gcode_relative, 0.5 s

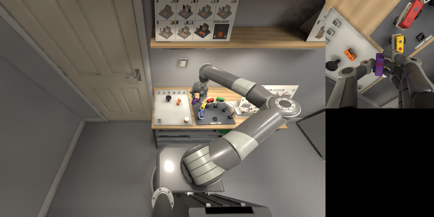R 574 -132 172, -4 -2 -100, -74 -68 4, 20, tips 0 -22 176, 30 16 176, 0 21 179, -30 20 178. Base. Camera 10 156 895, 55 -1 -84, -1 -100 0

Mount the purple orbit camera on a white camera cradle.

G91 G1 X-3.1 Y-110.6 Z22.5 A-0.2 B0.4 C42.5 S4.3
